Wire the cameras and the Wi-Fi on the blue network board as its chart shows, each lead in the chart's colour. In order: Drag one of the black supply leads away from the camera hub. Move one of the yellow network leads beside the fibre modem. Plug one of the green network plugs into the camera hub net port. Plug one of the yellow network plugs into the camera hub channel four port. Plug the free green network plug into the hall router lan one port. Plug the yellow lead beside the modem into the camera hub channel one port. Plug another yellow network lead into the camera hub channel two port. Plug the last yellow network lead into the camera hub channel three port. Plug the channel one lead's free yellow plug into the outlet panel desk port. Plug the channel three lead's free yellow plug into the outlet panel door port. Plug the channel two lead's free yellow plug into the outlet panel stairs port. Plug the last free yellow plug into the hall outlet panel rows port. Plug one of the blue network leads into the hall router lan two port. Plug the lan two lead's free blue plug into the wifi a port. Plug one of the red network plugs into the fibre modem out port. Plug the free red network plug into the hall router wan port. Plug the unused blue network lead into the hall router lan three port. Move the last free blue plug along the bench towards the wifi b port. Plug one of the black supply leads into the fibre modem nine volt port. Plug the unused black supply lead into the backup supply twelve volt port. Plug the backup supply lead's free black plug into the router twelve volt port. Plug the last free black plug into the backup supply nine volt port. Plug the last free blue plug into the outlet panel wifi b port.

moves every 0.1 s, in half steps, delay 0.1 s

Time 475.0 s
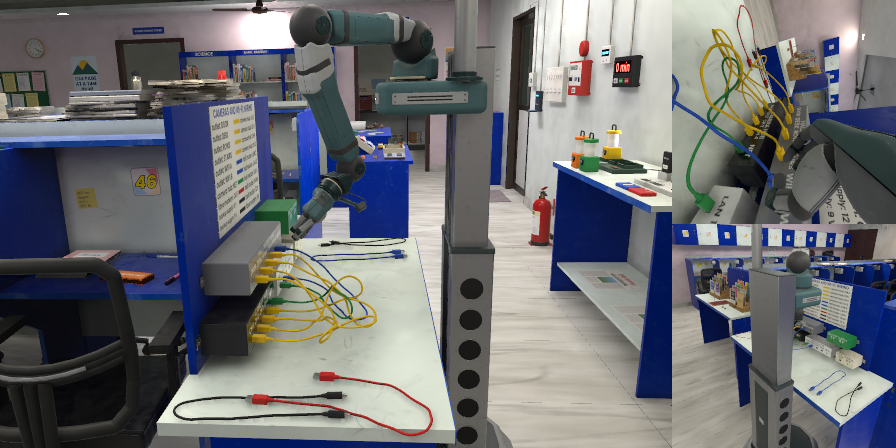C514 R471589579440579507475489404011t518529606i517565608m506543574e485464586

R498506542501518486500
R497510579500532474500
R502512610501546466500
R512512631500556460500
R521510639498564458500
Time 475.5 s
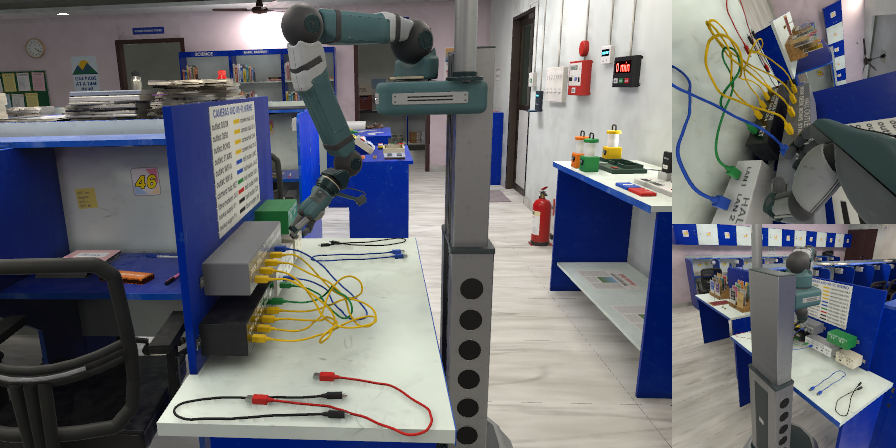C514 R473592597460590520449497414018t517524606i517570608m506543574e476461600

R527508636496568460500
R528506628495566464500
R524504600496554474500
R515502571497538484500
R506502538499520492500
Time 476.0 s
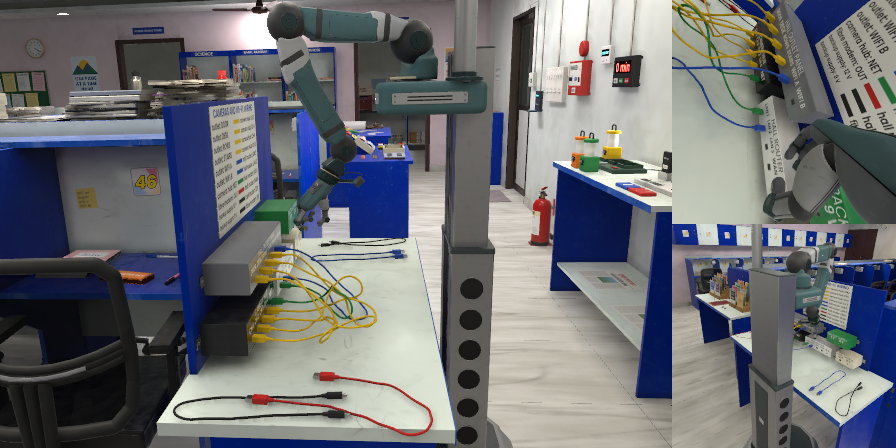C514 R481594626501597525414514450018t517524606i517570608m506543574e468457625

R500500516
hold
hold
hold
hold
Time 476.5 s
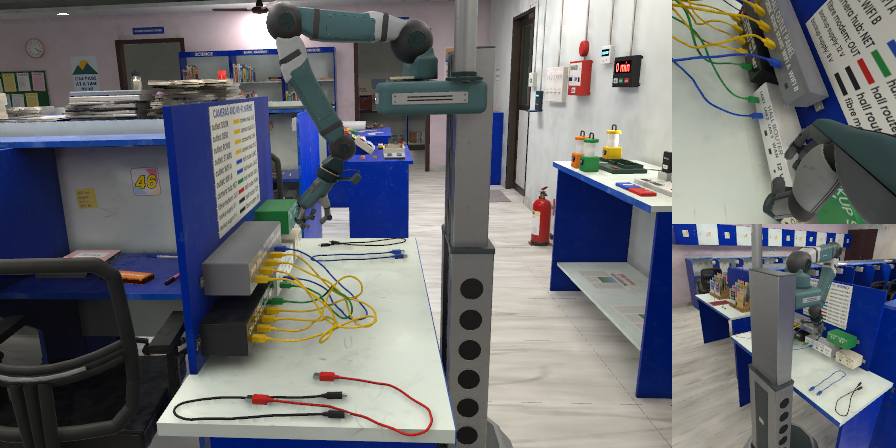C514 R481594629505597525412516455018t517524606i517570608m506543574e467457628

hold
hold
R500500502
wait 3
B497500500
B487500500
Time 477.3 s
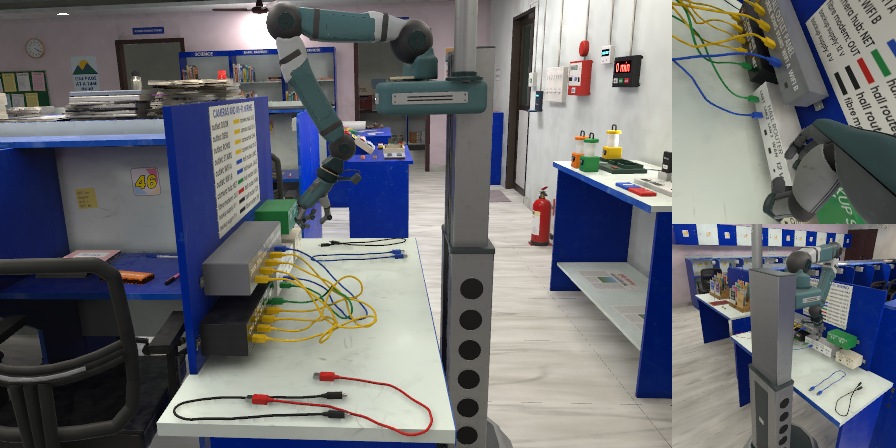C514 R481594630505597525412516455018t517524606i517570608m506543574e467457628

R500500500 B472500500
B457500500
B446500500
B440500500
B438500500
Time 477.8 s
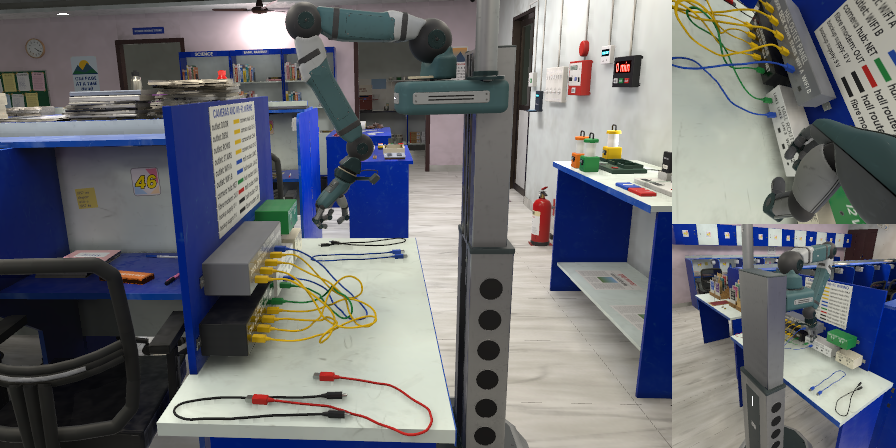C514 R497594628505597525412516455018t517524606i517570608m506543574e483457626

B439500500
B445500500
B455500500
B467500500
B482500500
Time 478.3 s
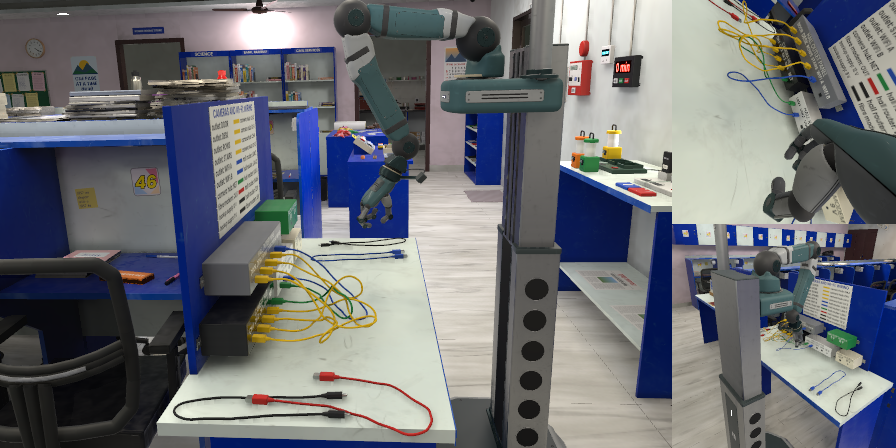C514 R528594625504597525412515455018t517524606i517570608m506543574e515457623

B494500498
B500500492
B501500484
B501500475
B500500467
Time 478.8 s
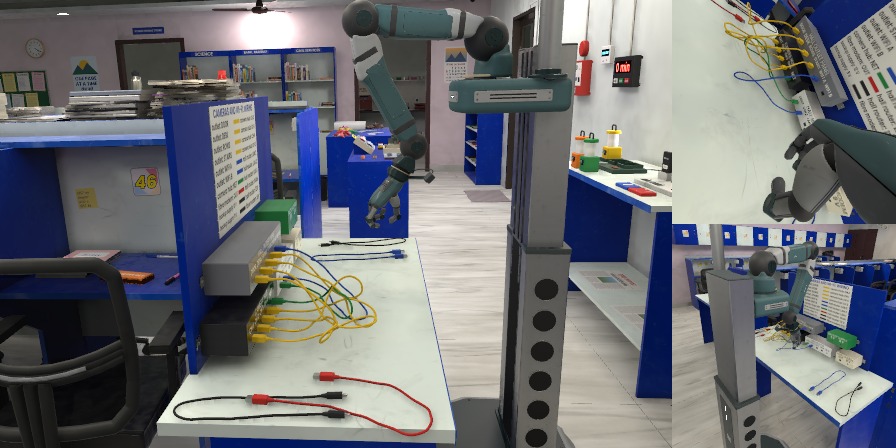C514 R530594628505597525411516458018t517524606i517570608m506543574e516457627

R500500502 B500500459
B500500452
B500500445
B500500439
B500500434
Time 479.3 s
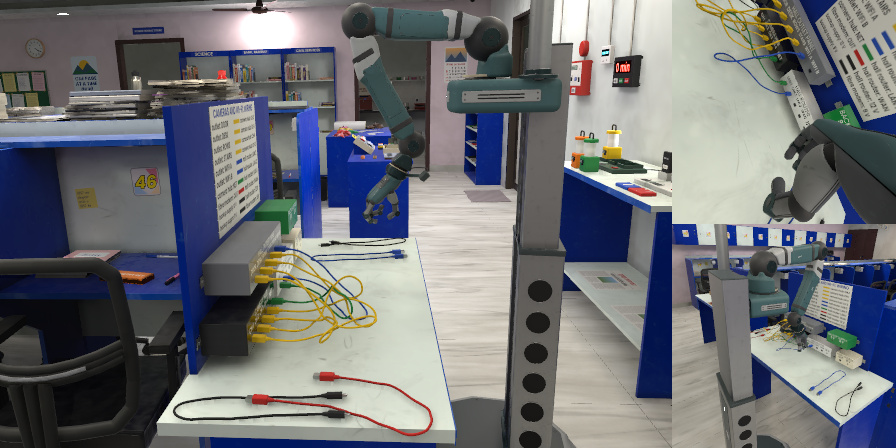C514 R530594642509597524405516473018t517524606i517570608m506543574e517457645

R501500502500502500500 B500500429
B500500423
B500500419
B500500417
B500500415
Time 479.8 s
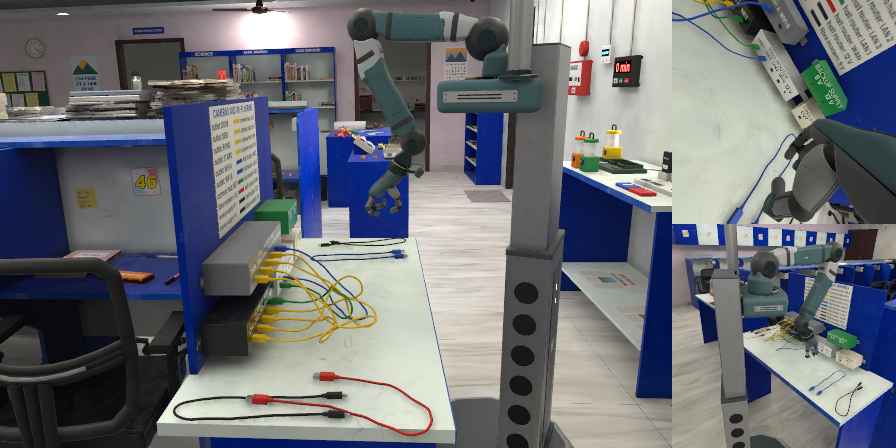C514 R535594662515597520401516497018t517524606i517570608m506543574e521457666

B500500413
B500500412
B500500412
B500500413
B500500414
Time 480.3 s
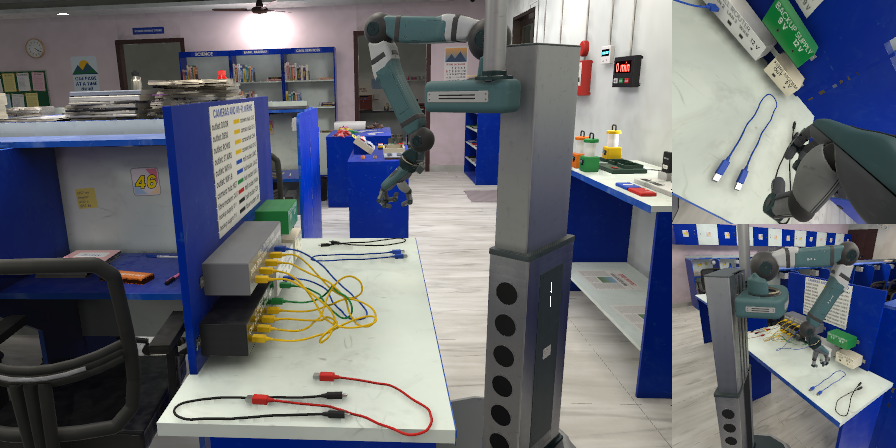C514 R549594687521597514406516531018t517524606i517570608m506543574e540457698

B500500418
B500500420
B500500424
B500500429
B500500434
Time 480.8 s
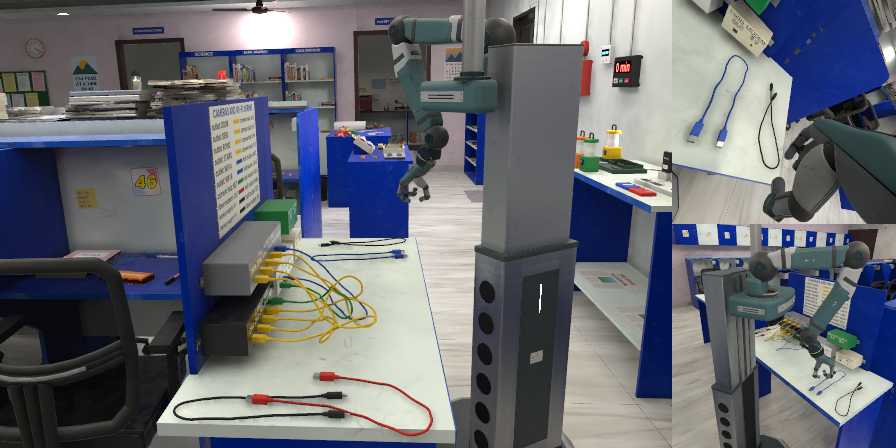C514 R567594704524597508419516556018t517524606i517570608m506543574e560457717

B500500441
B500500447
B500500454
R498500499 B500500461
B500500469
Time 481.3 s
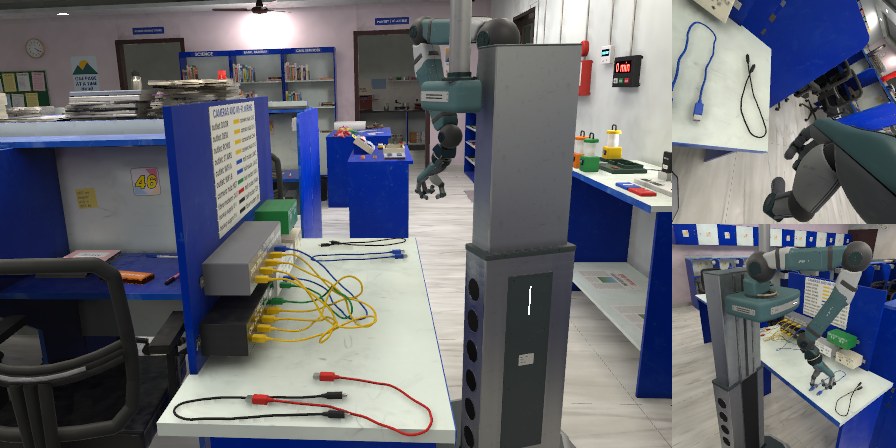C514 R581594712525597503431516571018t517524606i517570608m506543574e576457725

B500500477
B500500485
hold
R500500500500498500500 B496500498
B487500500
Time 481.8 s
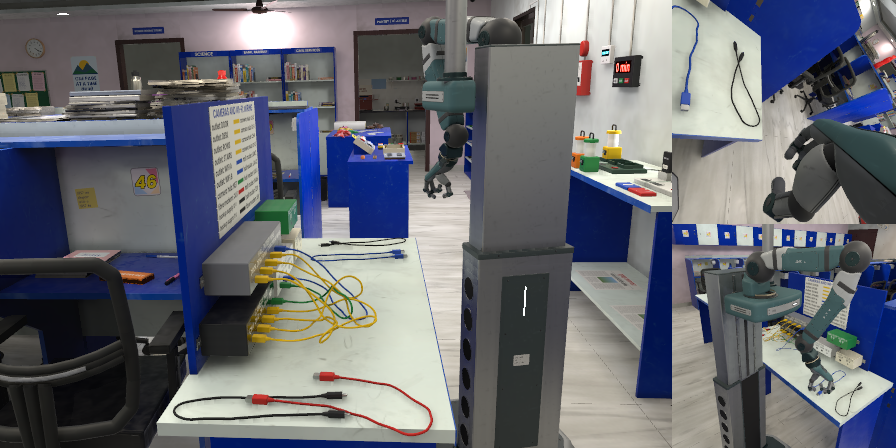C514 R586594714525597501436516575018t517524606i517570608m506543574e581457727

R500498498 B477500501
B467500501
B458500500
R500500498 B449500500
B442500500
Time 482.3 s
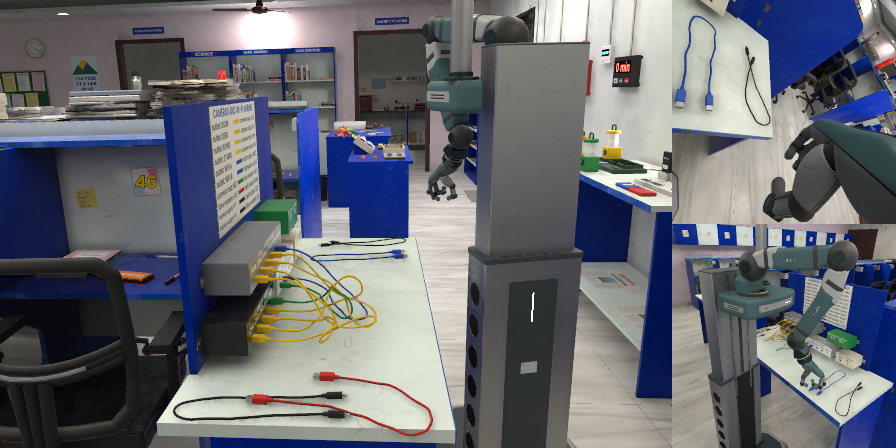C514 R588594698525597501435516574018t517524606i517570608m506543574e583457708

B436500500
B432500500
B429500500
B428500500
B428500499
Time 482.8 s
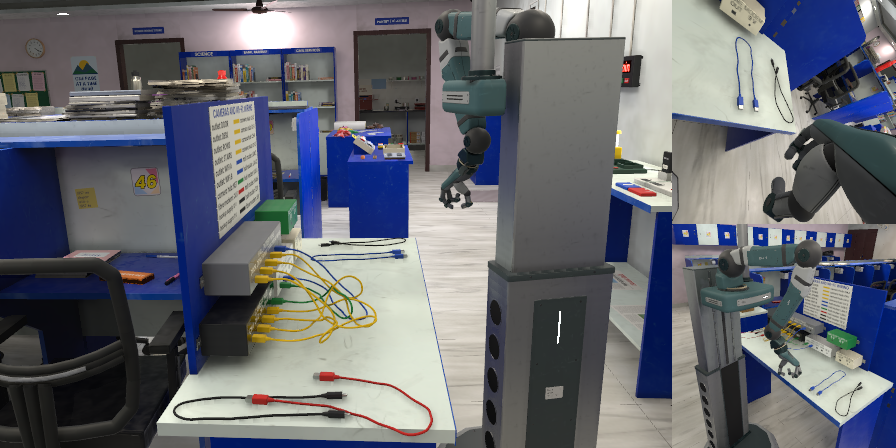C514 R593594664525597502435516574018t517524606i517570608m506543574e589457674

B430500499
B433500500
B438500500
B444500500
B452500500
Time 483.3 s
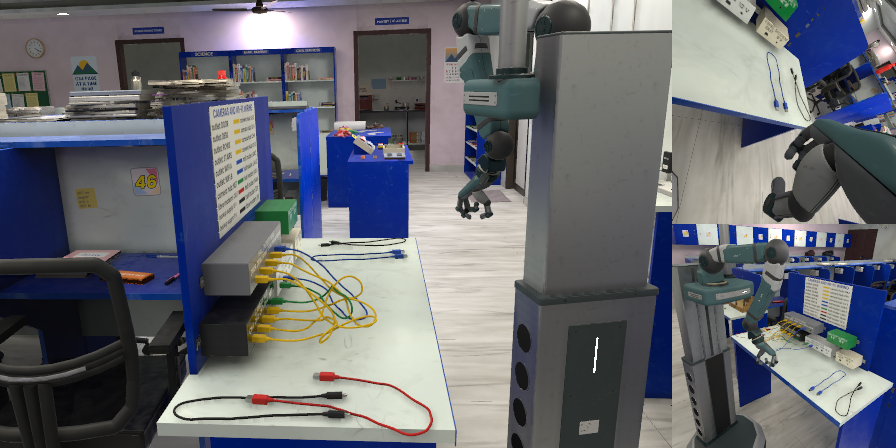C514 R598594633525597502435516575018t517524606i517570608m506543574e593457646

B460500500
B469500500
B479500500
B489500500
B497500502
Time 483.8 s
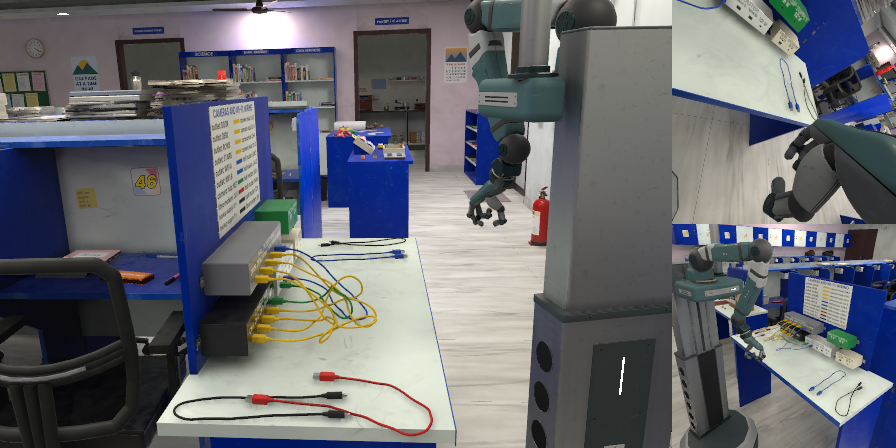C514 R601594614525597502435516575018t517524606i517570608m506543574e596457627

B501500508
B501500517
B500500526
B499500534
B500500542
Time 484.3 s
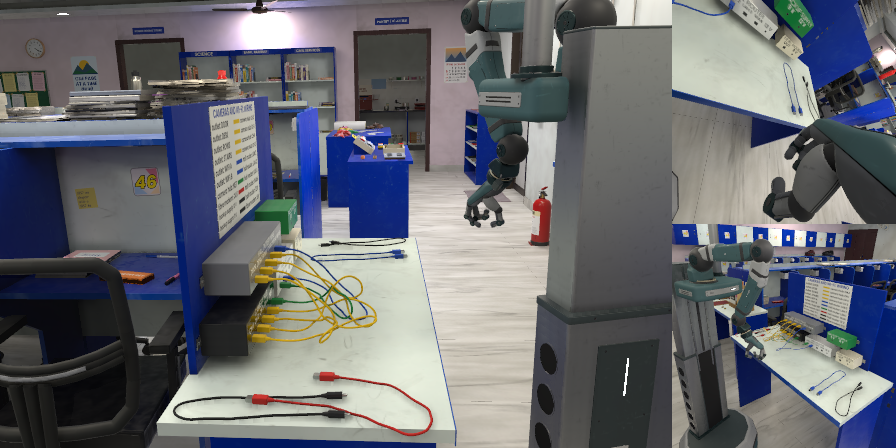C514 R598594612525597502432516572018t517524606i517570608m506543574e592457625

R500500500 B500500549
B500500556
B499500562
B499500568
B499500572
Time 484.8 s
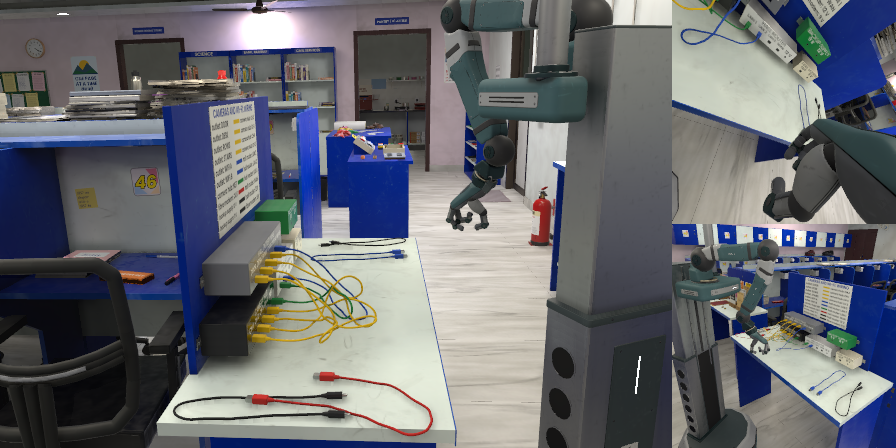C514 R583594603524597508419516556018t517524606i517570608m506543574e572457613

R498500499 B500500577
B500500581
B499500584
B499500586
B499500587
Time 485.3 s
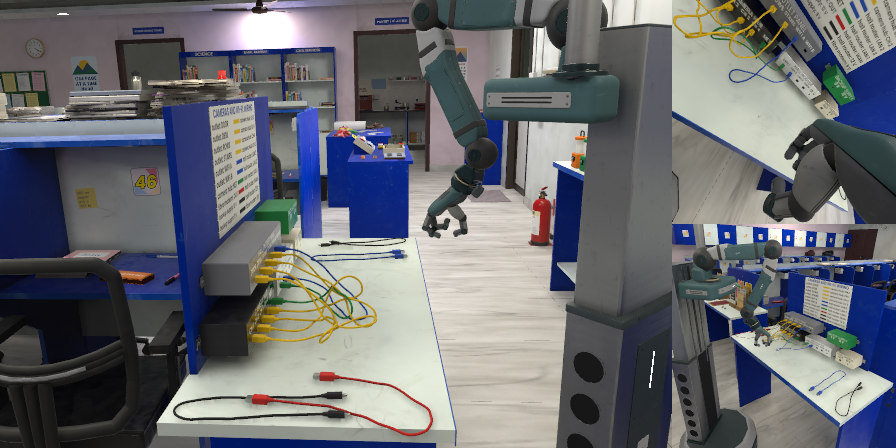C514 R565594587521597514406516531018t517524606i517570608m506543574e552457593

B499500588
B499500588
B499500586
B499500584
B499500581
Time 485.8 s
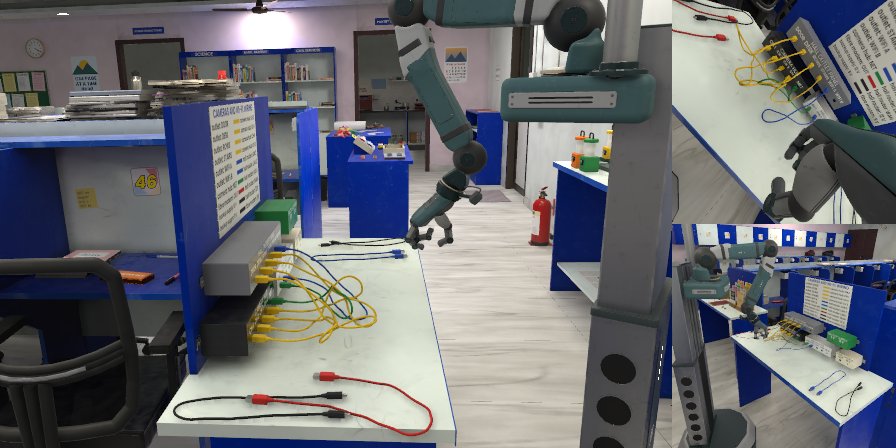C514 R552594563516597520401516501018t517524606i517570608m506543574e538457565

B500500578
B500500574
B500500569
B499500563
R501500502 B499500557
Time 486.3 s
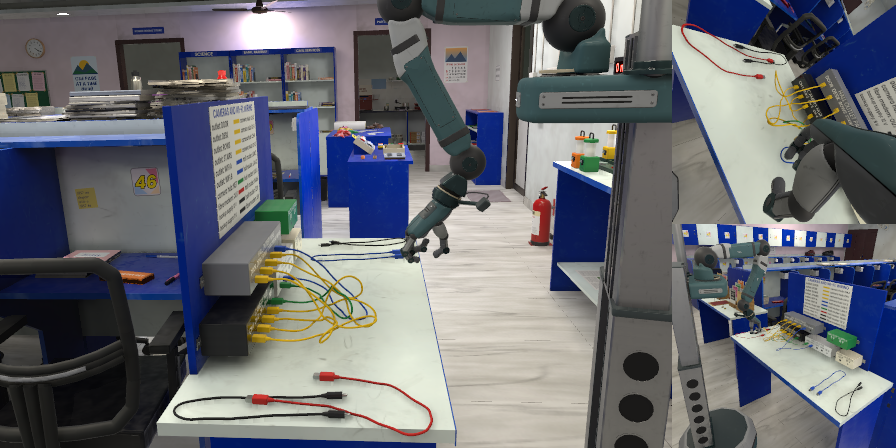C514 R547594543510597523404516477018t517524606i517570608m506543574e533457545

B499500550
B500500543
B500500535
B500500527
B500500519
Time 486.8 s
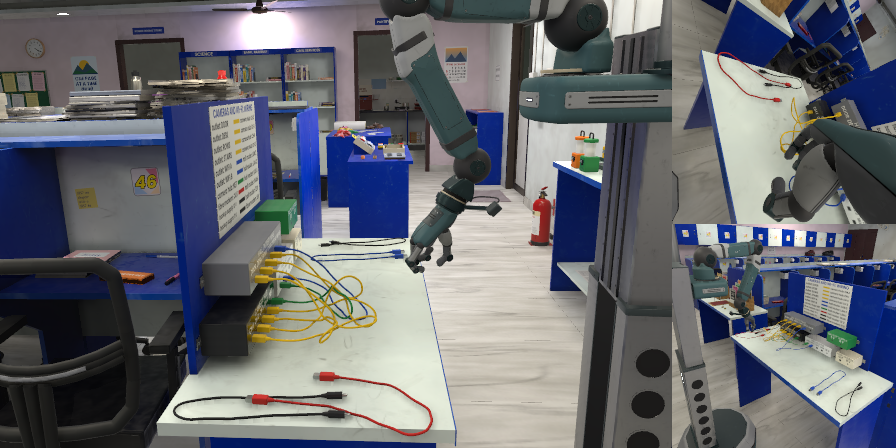C514 R547594528506597525410516460018t517524606i517570608m506543574e533457526

B500500511
R500500502
hold
hold
hold
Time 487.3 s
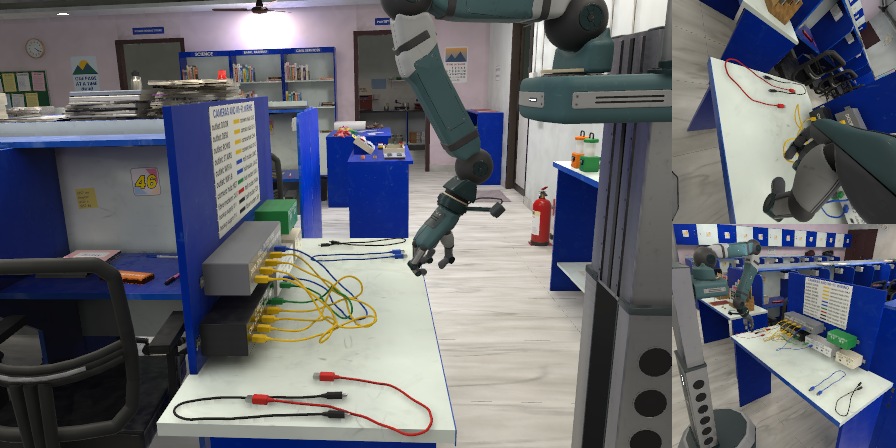C514 R547594526505597525411516457018t517524606i517570608m506543574e533457524

R500502500
R500512500e500512500
R500526500e500526500
R500540500e500540500
R500550500e498550502
R500552500e498552500
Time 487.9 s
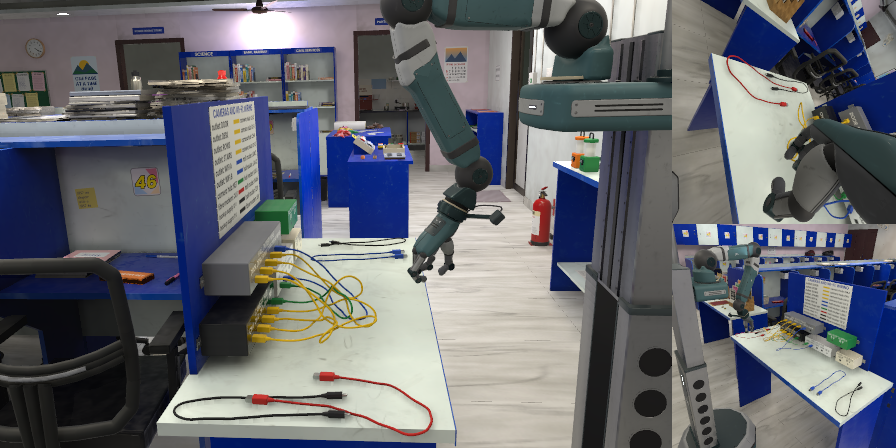C514 R547601526505597525411516457018t517524606i517570608m506543574e533465524

R500546500e500546500
R500544500e500546500
R500542500e500542500
R500540500e500540500
R500538500e500538500
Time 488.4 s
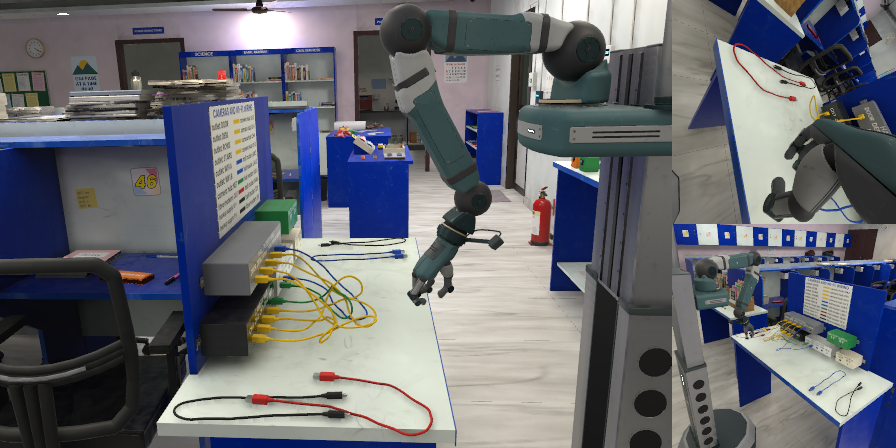C514 R547613526505597525411516457018t517524606i517570608m506543574e532477524

R500534500e502534500
R500540500e500540500
R502542500e500542500
R500538500e500538500
R500528500e502528502
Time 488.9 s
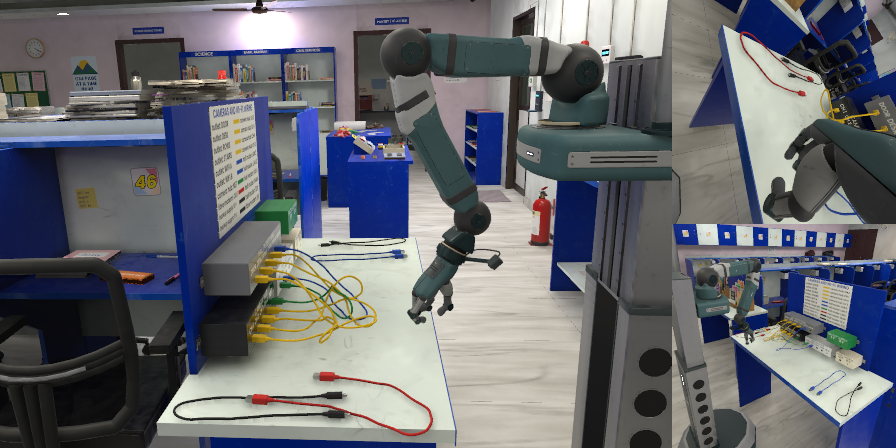C514 R547623525505597525411516457018t517524606i517570608m506543574e533487524

R500514502
hold
hold
hold
hold
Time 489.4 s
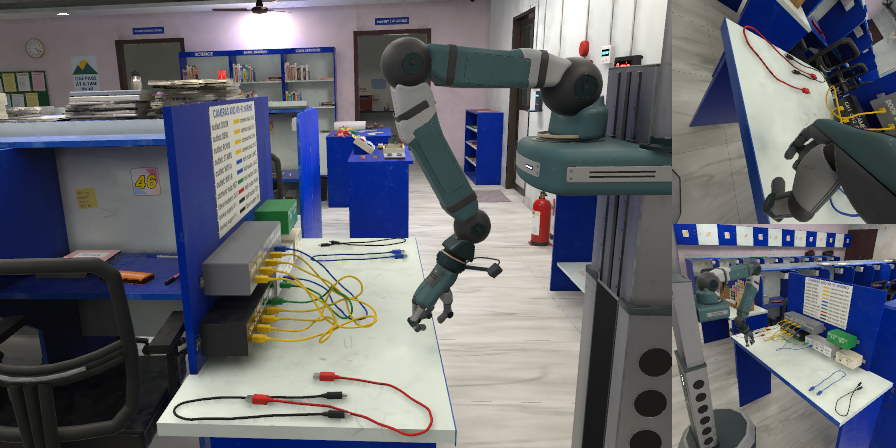C514 R547625526505597525411516457018t517524606i517570608m506543574e533488524

R500484498496508502500
R499464494490516503500
R498446482481526506500
R496442462473530509500
R492462432467528508500
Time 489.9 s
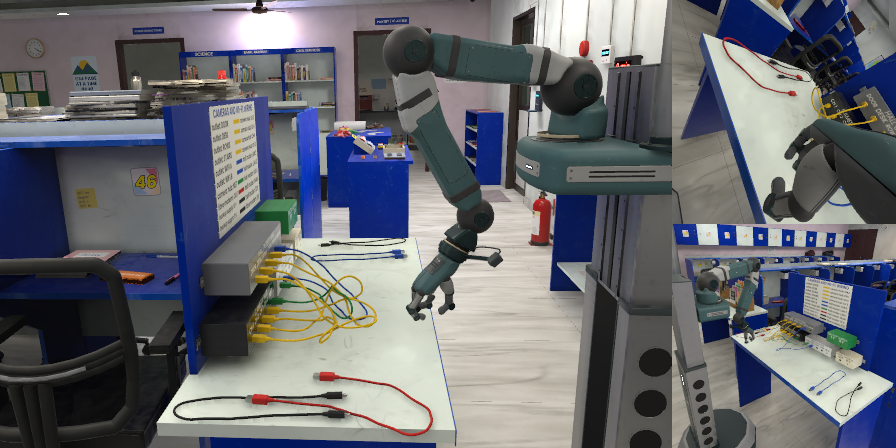C514 R546616521504599512405507470018t517524606i517570608m506543574e535481522

R489492405462522506500
R487518385458516505500
R485530373456512503500
R485534369456512499500
R485534369453514497500
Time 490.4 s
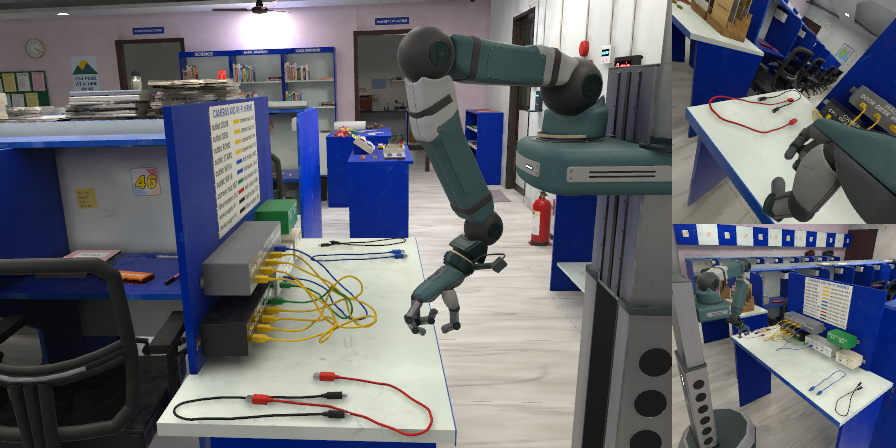C514 R542619491500597476401497485018t517524606i517570608m506543574e540488498

R485532375455514495500
R489530385459514493500
R492522412469510492500
R495514442479508494500
R497506472488504497500
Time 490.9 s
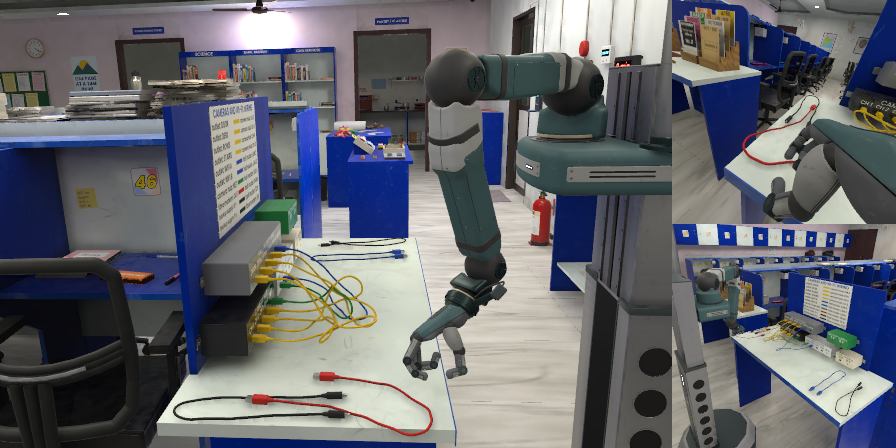C514 R539625465502585447400500496018t517524606i517570608m506543574e548497483

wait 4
R500500500
R502500500
hold
hold
hold
R495504489500498500500t501505500i501495500
R489510475500496500500
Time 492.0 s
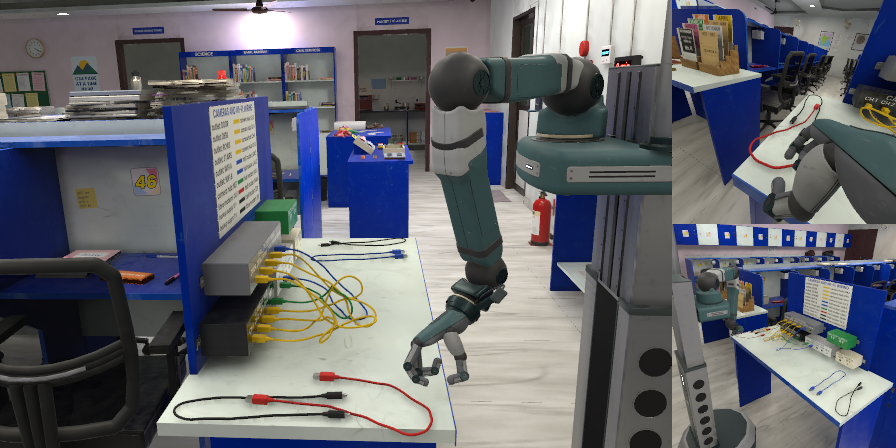C514 R539625464501584445400500497018t517524606i517570608m506543574e549498482

R481518460500494500500i501495500
R478524452500494500500i500496500
R479528458500494500500t500501500
R486528469t500502500
R492526485t500499499i501498499
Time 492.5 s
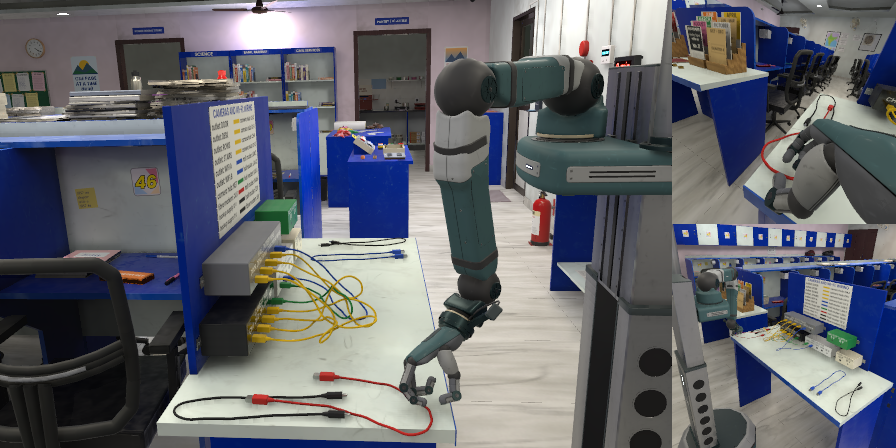C514 R535631454504584446400500492009t518529606i518563608m506543574e552502479

R497520494t500502499i501495498m500500499
Rt500500499i500498499m500500501
Rt500504499i500497499m500500499
Rt500501501i499503501m500500501
hold
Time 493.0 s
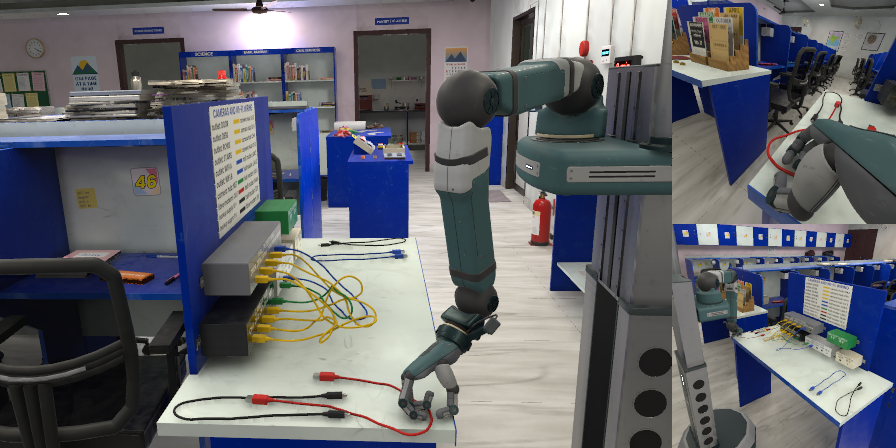C514 R534634452504584445400500492006t517531605i518560607m507543574e552505479

Rt500499501
R500502500i500501500
R500506500
R500508500
R500500500
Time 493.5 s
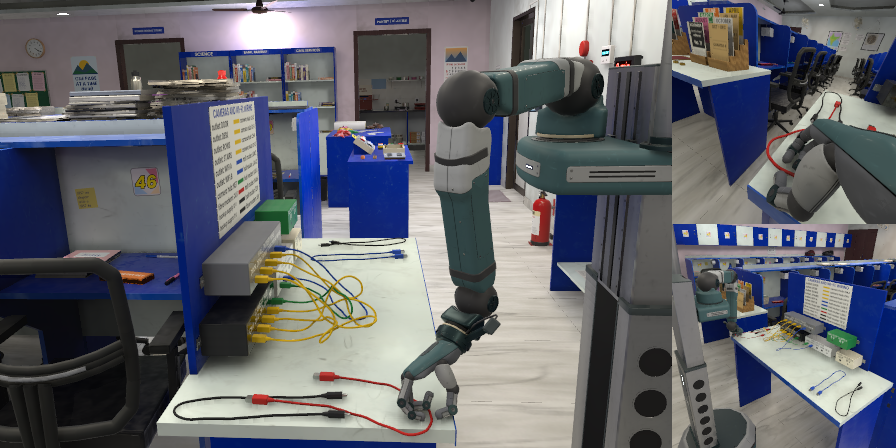C514 R534635452504584445400500492007t518531606i518563607m507543574e552505479

hold
hold
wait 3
Rt500503500i500497500
Rt500505500i500495500
hold
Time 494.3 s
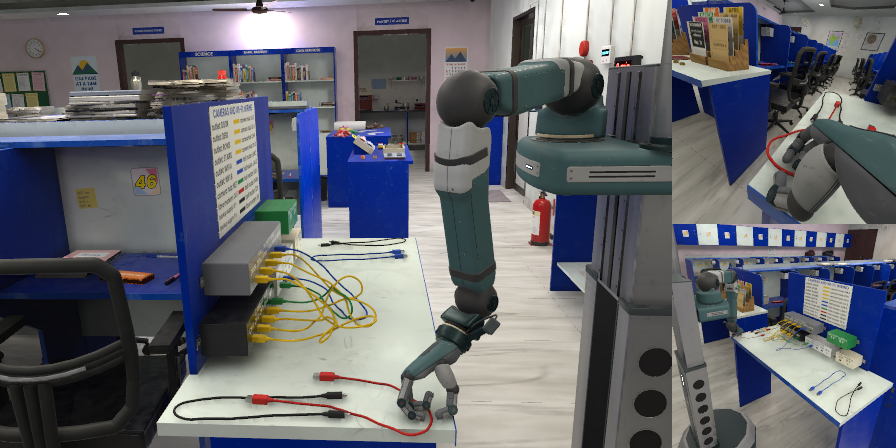C514 R534635452504584445400500492005t518533606i518561607m507543574e552505479

Ri501495500
Ri501495500
Rt500501500
Rt499496500i500495500
Rt500499500i500499500
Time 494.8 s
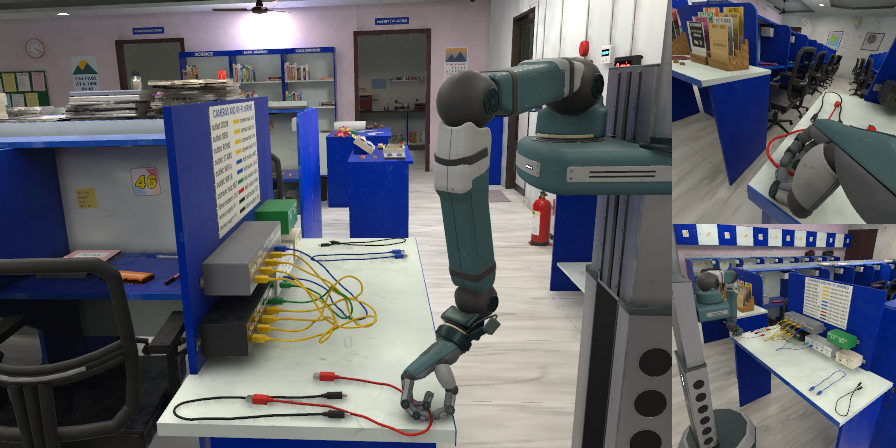C514 R534635452504584445400500492000t518537606i519555608m507543574e552505479

Rt500502499i500498499m500500498
Rt500504498i500498498m500500497
Rt500505498i500497498m500500497
Rt500503499m500500497
Rm500500497
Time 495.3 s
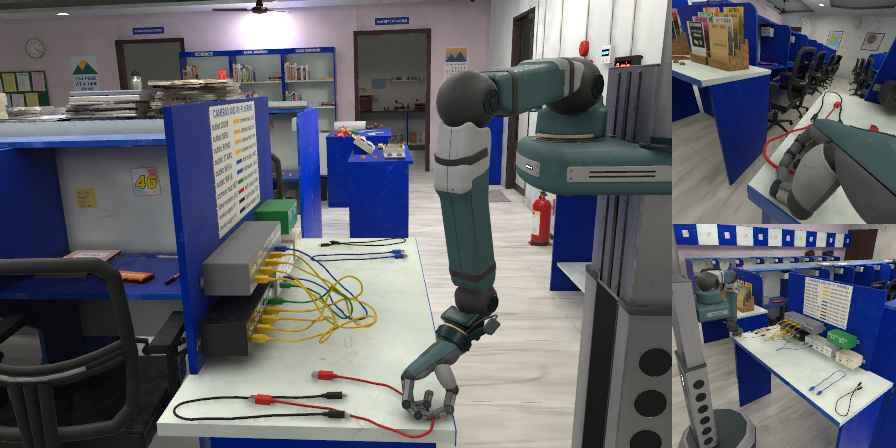C514 R534635452504584445400500492000t518537605i519552607m507543572e552505479

Rm500500497
Rt500503499m500500497
R500494502i500497499m500500497
R500488502m500500497
R500478500t500504499m500500497
